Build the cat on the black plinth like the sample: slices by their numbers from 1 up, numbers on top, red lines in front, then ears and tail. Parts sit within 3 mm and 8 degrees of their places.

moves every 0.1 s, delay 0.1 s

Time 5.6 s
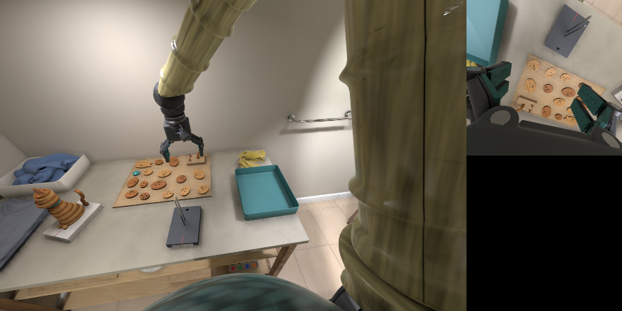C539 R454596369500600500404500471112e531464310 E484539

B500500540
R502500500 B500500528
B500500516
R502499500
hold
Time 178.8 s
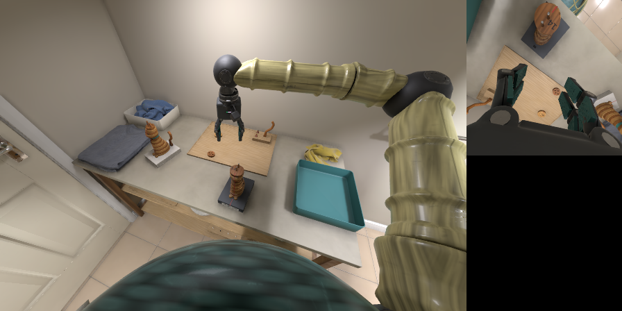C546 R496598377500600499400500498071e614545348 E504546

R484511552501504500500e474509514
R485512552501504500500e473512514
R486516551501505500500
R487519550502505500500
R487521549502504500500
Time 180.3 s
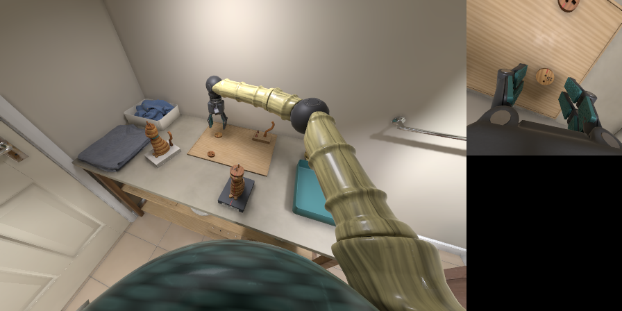C546 R476639448500600498402500518071e563570364 E504546

R498519507
R499510503
hold
hold
hold
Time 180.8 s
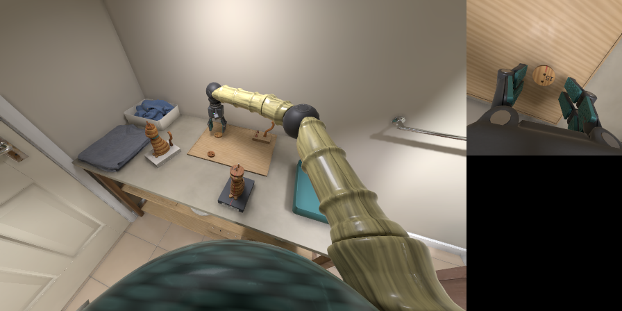C546 R475647451500600499402500518071e558576365 E504546

R500504500501501500497
R500510500
R500518500500500500500
R500522500
R500519499
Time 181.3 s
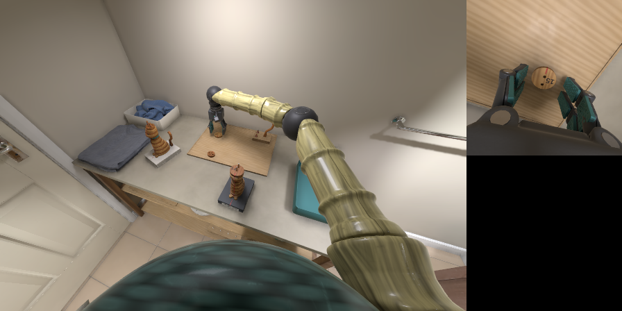C546 R475652451500600500402500519068e558578365 E504546

R500513500
R500506500
hold
hold
hold
hold
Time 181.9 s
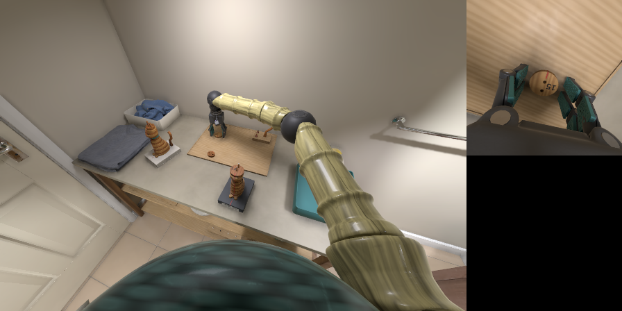C546 R475657451500600500402500519068e557581365 E504546

R500500500500500500460
R500500500500500500460
R500500500500500500460
R500500499500500500460
R500500499500500500490
R500500500500500500490
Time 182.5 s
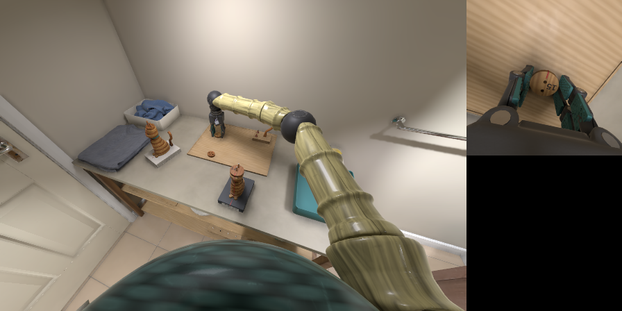C546 R475657451500600500402500519050e557581365 E504546

R500497500500500500490
R500492500
R500483500
R500473499
R500463497e505483501
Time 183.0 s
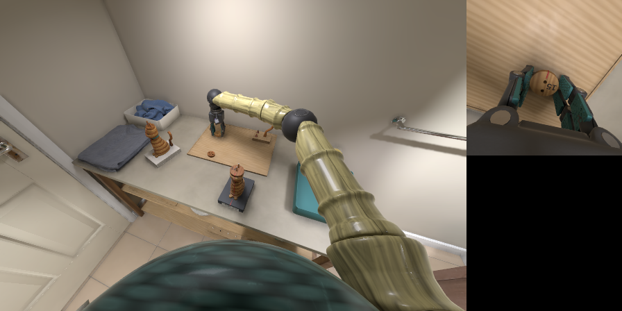C546 R475654451500600500402500519050e558579365 E504546

R501454495e508479500
R502451492
R503449487
R505451481499501500500
R507453476
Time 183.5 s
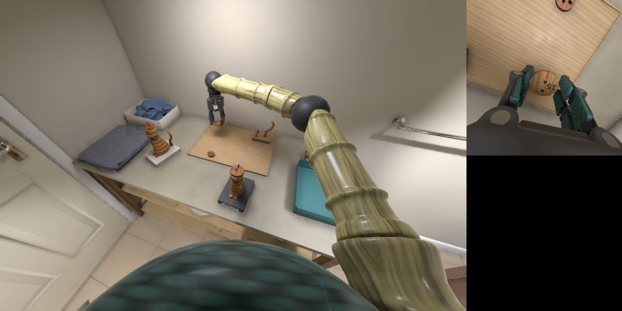C546 R476630447500600501402500519050e564567364 E504546

R508458470499502500500
R509462466499503500500
R510467461499503500500
R511472457499503500500
R513478454499504499500
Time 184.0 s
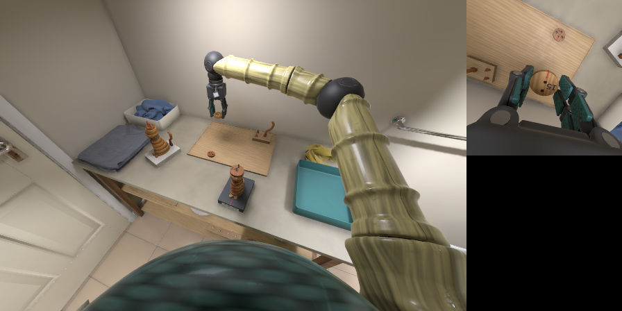C546 R481607431500600501403499523050e580553361 E504546

R513483451498504500500
R513487450498504500500e533493489
R514491449498504500500e531495489
R514495449499504500500e530495488
R513499449499504500500e529496488
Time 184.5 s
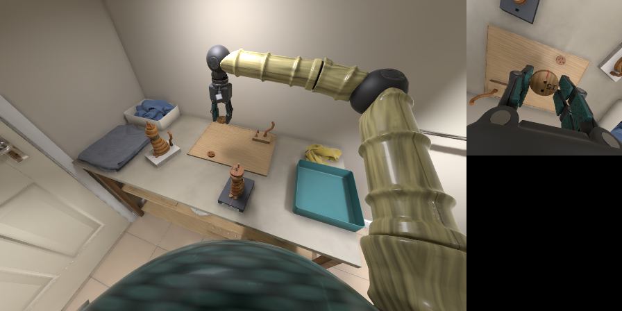C546 R488598405500600501405499530050e598546355 E504546

R513501448498504500500e527497488
R513503448498503500500e526498488
R513506449499502500500e524499488
R514508449499502500500e521500489
R513509449498502499500e521502490
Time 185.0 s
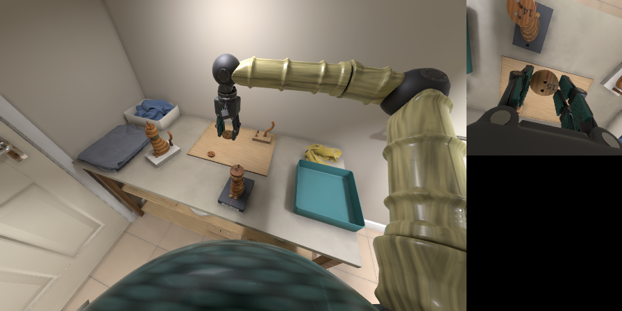C546 R496599377500600501407499536050e613544348 E504546

R513510450
R512511455499501500500
R510510461
R507508470
R504506481
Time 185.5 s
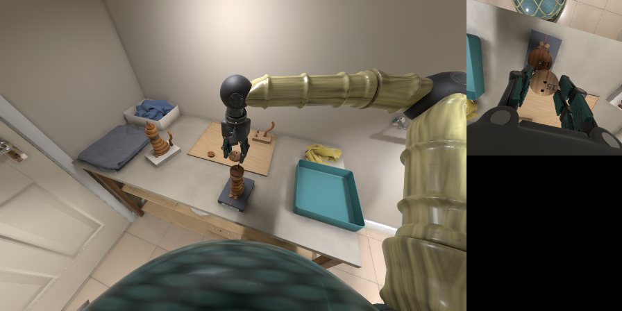C546 R503604352500600501408499538050e623544343 E504546

R502504490
hold
hold
hold
R499501500
R500502500
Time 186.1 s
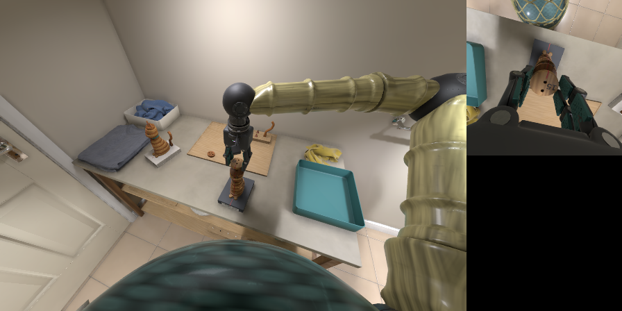C546 R505606347500600500407500538050e625544342 E504546

R500503500
R500504500
R499505500
R499506500
R500506500e500508502
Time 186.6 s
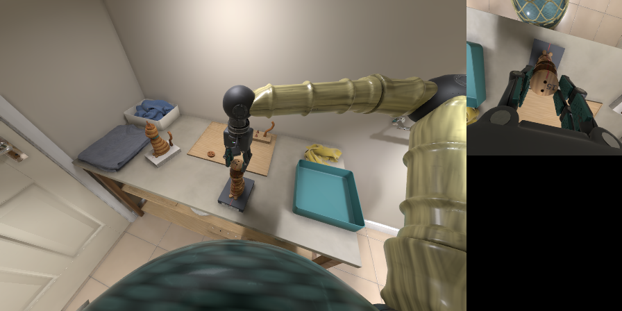C546 R505608347500600500407500538050e625545342 E504546

R500505500e500508502
R500506500e500504501
R500506499
R499505499
R500505500
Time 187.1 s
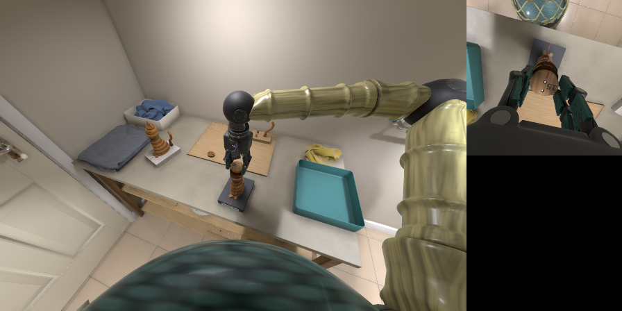C546 R505611347500600500407500538050e625548343 E504546

R500506500
R500505500
hold
hold
R499500499500500500518
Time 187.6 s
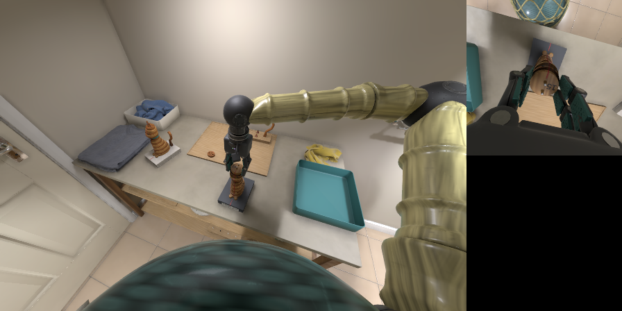C546 R505614347500600500407500538050e625549343 E504546

hold
hold
hold
hold
R500497500
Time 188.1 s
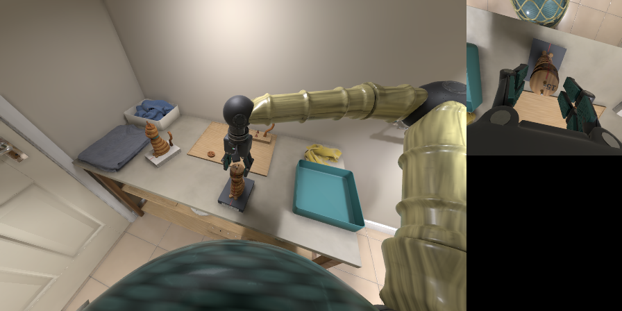C546 R505614346500600500407500538068e625549343 E504546

R500491500
R499482502
R497473505500501500500
R490471515500502500500
R481476530500503500500e480491509
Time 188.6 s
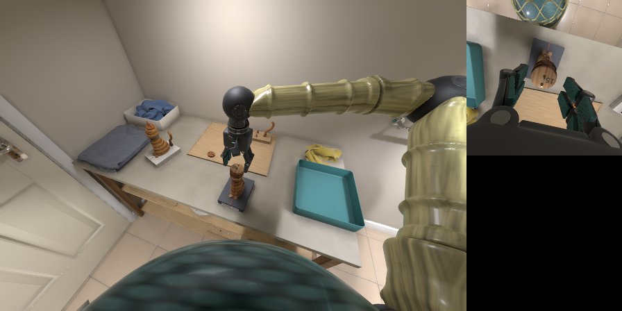C546 R504606347500600500408500538068e625545342 E504546

R475487541500503500500e473499515
R474498546500504500500
R474507546500504500500
R474513545501503500500
R473519544501503500500
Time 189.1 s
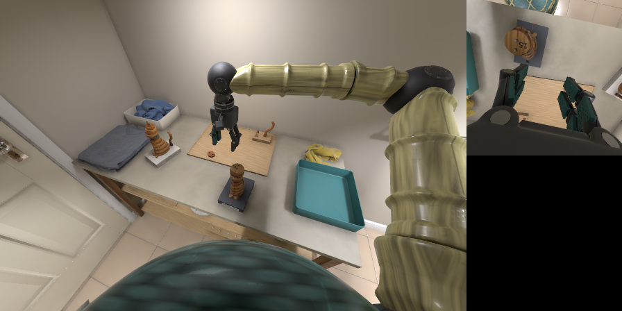C546 R492601368500600499410500544068e611543349 E504546

R474524542501503500500
R476529540501503500500e471519515
R478532538501503500500e472522514
R479537535501503500500
R481540531
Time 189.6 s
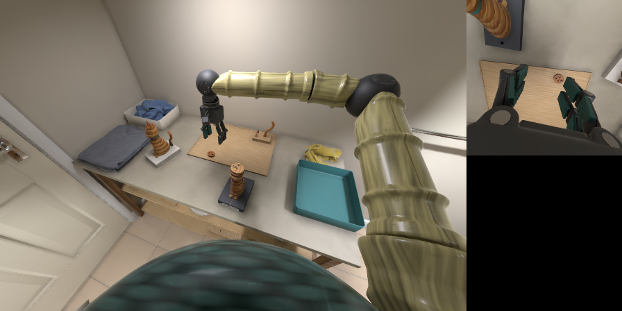C546 R478614391501600499413501549068e593551357 E504546

R483544527502502501500
R486546524
R490545519501501500500
R492541513501501500500
R495530507
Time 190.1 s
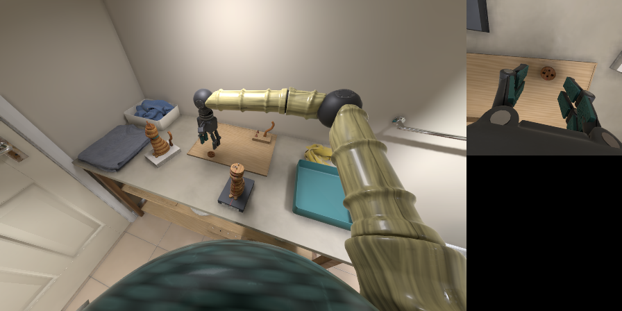C546 R470637405500600499415501552068e581563362 E504546

R498520503e498513501
R499510502e501509500
hold
hold
hold
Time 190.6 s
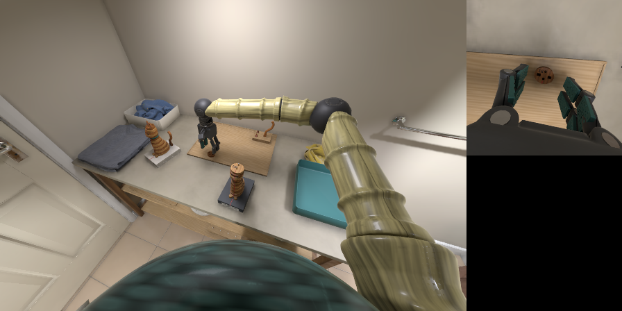C546 R468646407500600500415500553068e579569363 E504546

hold
hold
R500505500500500500495
R500510500
R500518500
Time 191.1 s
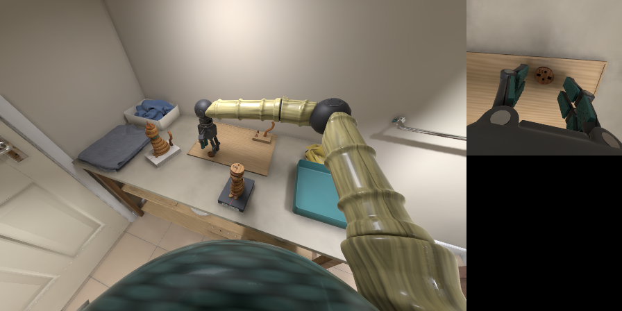C546 R468648407500600500415500553063e579570363 E504546

R500522500
R499520499
R500513499
R500505500
R500501500
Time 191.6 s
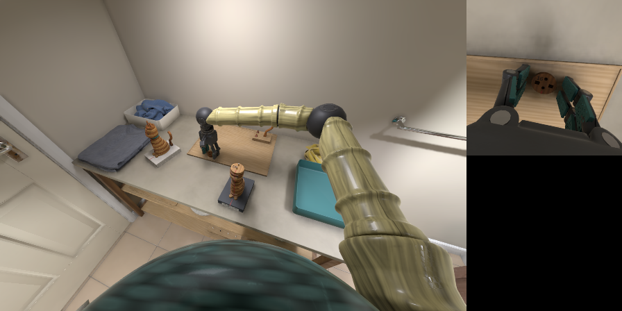C546 R468657407500600500415500553063e578574363 E504546

hold
hold
R499499500500500500460
R499499500500500500460
R500500500500500500460
R500500500500500500490
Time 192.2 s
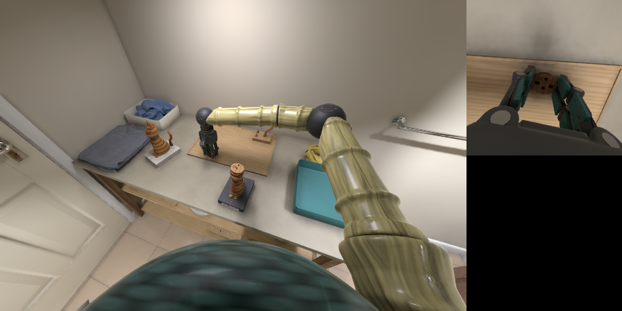C546 R468657407500600500415500553044e578574363 E504546

R500499500500500500490
R500495500500500500490
R500489499
R500478499500502500500
R500468500500504500500
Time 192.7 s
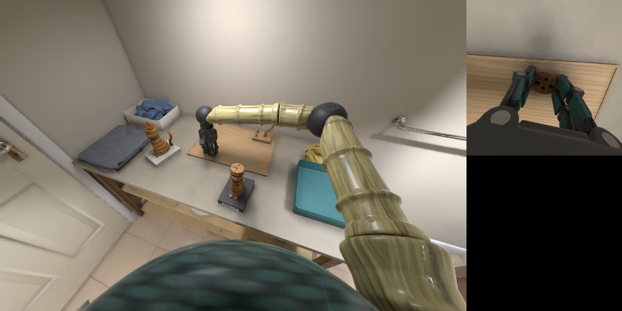C546 R468653407500600500415500553043e578573363 E504546

R501459499500506500500
R502452497500509500500e504476498
R503448494499512500500e505474497
R504448492499515500500e506473496
R505449490500519500500
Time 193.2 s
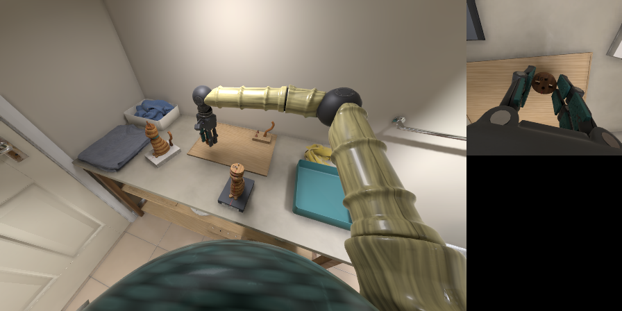C546 R469629406500600500425500567043e581561362 E504546

R507451488500522499500
R509454486499524500500
R509460484499525500500
R510467483499526500500
R510471482499527500500
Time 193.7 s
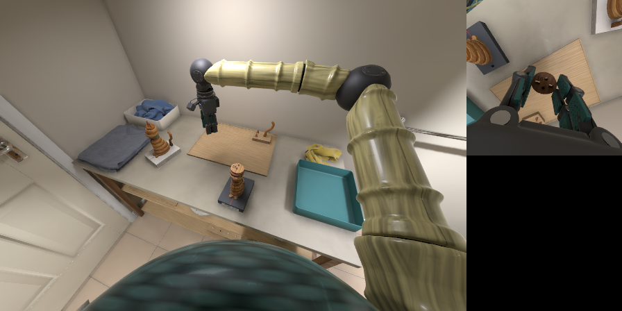C546 R474604398500600500461499592043e587545358 E504546

R510476482500527500500e513482491
R510479482500526499500e513484491
R511483481499526500500
R511485481499526500500
R511488481499526500500
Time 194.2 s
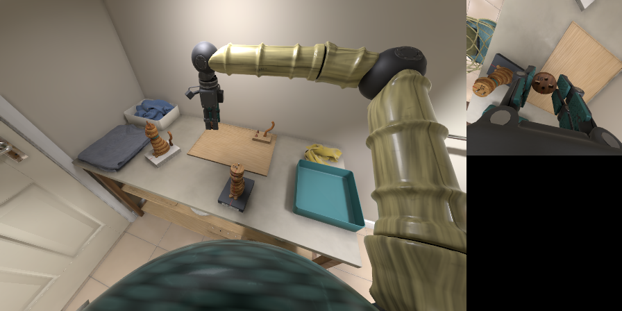C546 R480593388500600500511500599043e594535353 E504546

R511490481500526500500
R511493481500526500500
R511494481499526500500
R511496480499526500500e513489490
R512498480499526500500e514490490
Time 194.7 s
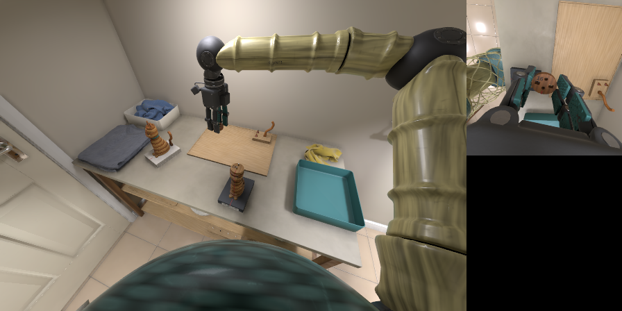C546 R486588378500600500557500582043e602526347 E504546

R512500480500526500500e513489489
R511501480500526500500e512489489
R512503479499526500500e512490489
R512504479499526500500e512489488
R512507480500526500500e510491489
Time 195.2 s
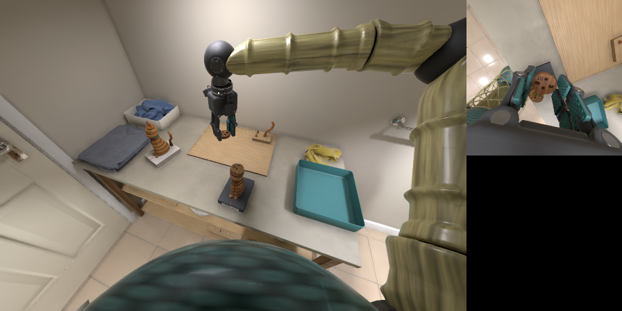C546 R493589367500600500589500545043e609520341 E504546

R512508480500526500500
R512511479499526500500
R512513479499526500500
R512516479500526499500
R511518479500525500500
